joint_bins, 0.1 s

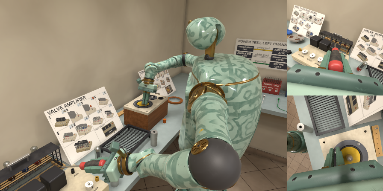R joints 81 71 -85 123 -116 81 -43, 399 -257 179, 9 29 -95, 95 -32 -1, 8. L joints 37 100 -75 139 -24 -54 -44, 418 394 229, 95 -1 -30, -1 -100 1, 29. Torso joints 358. Base. Camera 99 880 735, 24 -89 -40, -96 -26 0

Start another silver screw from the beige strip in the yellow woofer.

127 127 128 128 127 127 129 12 128 128 128 128 128 128 128 1 128 128 128 128
